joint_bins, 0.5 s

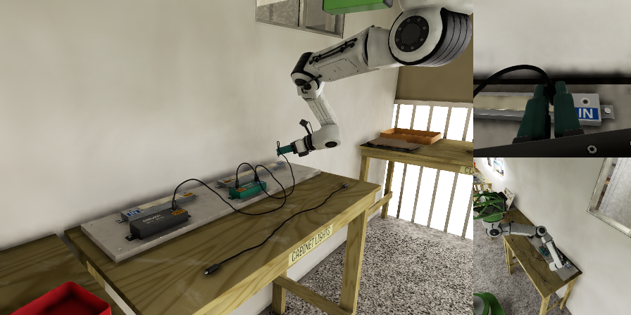R joints 23 84 127 70 -30 -83 53, 860 -381 107, 92 9 -37, 10 -100 0, 11. Torso joints 557. Base. Camera 245 740 416, 59 -77 -26, -79 -61 0

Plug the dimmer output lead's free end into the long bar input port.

128 128 128 128 128 128 128 0 128 128 128 128
